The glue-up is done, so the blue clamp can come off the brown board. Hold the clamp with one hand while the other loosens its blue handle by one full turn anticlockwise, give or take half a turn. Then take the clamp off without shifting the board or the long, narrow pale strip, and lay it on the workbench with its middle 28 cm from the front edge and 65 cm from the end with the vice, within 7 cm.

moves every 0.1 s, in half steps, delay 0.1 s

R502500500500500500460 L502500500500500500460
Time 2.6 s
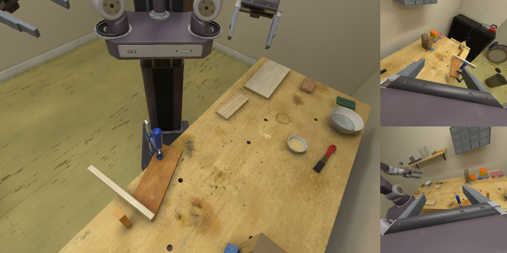C552 R416563380592531475469516406110e400514430 L548581398477556420403495525110e513507462

R506502499500500502460 L499500496498502500460
R511506496503500503460 L498500490497504503460
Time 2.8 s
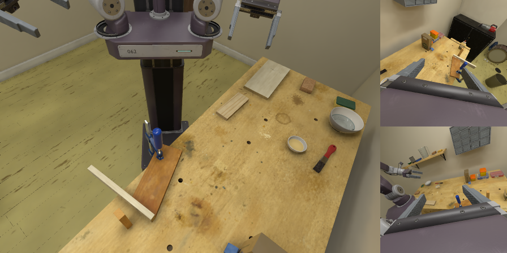C552 R416563380592531475469516406108e400514430 L548581398477556420403495525110e513507462

R524516489505500505469 L495500477493510506460
R541526483506502509500 L494500460487516507465
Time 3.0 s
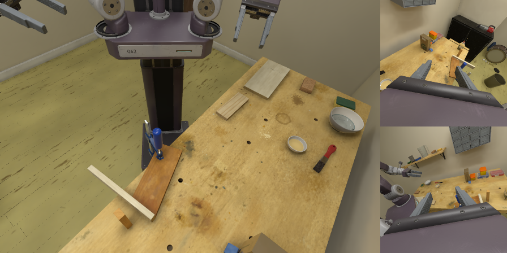C552 R418564379591533475469517406062e401514430 L548582397474554420404494527062e515507462

R554534476507502513500 L488504443484522510500
R562542472510504516500 L483510432480526510500
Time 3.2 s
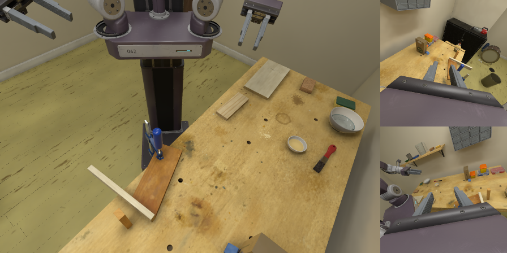C552 R423567377590537476468518407062e404513430 L546582392467549419406493534036e521507460

R563546470512504518500 L475520423478526513500
R564546472512504518500 L468530419479524515500
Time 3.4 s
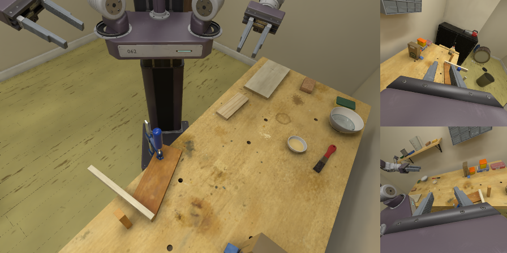C552 R430572374587543476465519408062e407512430 L544583384457542420411492545036e531508456

R560546473512504518500 L460540419481522514500
R558548473512506518500 L453550424482520512500
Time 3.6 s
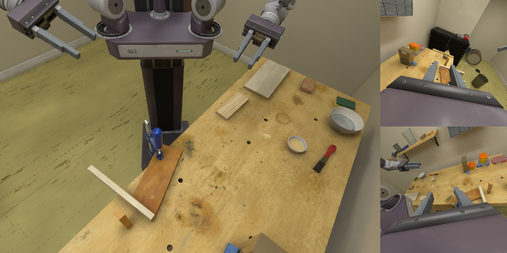C552 R437577371584550478463521409062e411511430 L540587375447533422416491553036e542511449

R558550473512506520500 L447558434484516510500
R558548473512506520500 L444564440488512509500
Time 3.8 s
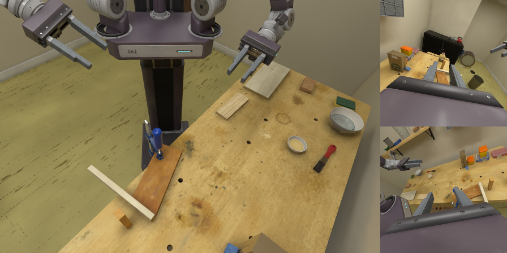C552 R443583368580556479460523411062e414511429 L535593366440526424421491560036e551517439

R556548474511506522500 L440570449491510508500
R556550476511506522500 L438574460493510506500
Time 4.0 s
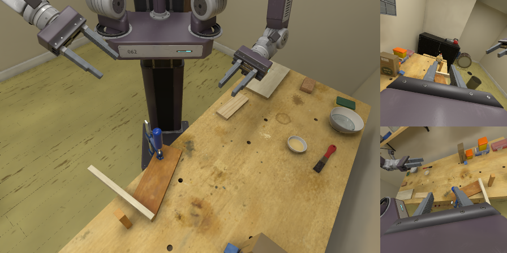C552 R451590364573565481456524414062e419511428 L527602359435520427425490565036e557529424

R554552476513508522500 L438578468495508503500
R552552476513508524500 L435580475496506501500
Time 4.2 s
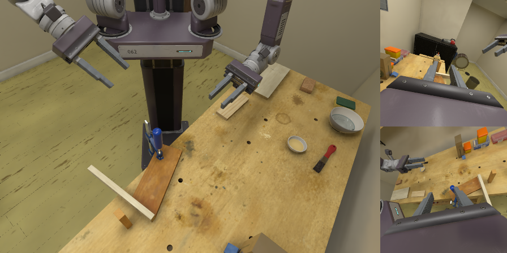C552 R456594362569570482453524415062e420511427 L522608356432517429427491567036e557533420

R548552477511508524500 L433582484498506500500
R545550480511510524500 L433584492500506498500
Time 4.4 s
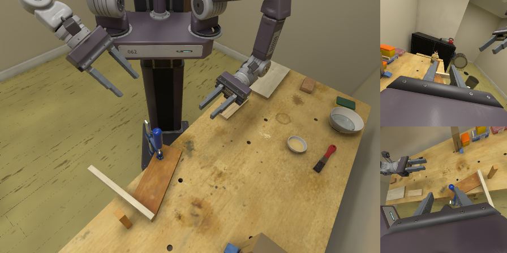C552 R462600359562577484449524418062e423512424 L515617353430516430428491569036e557542411

R541548481511510524500 L433584502502506498500
R537548484511510524500 L432584508501504496500
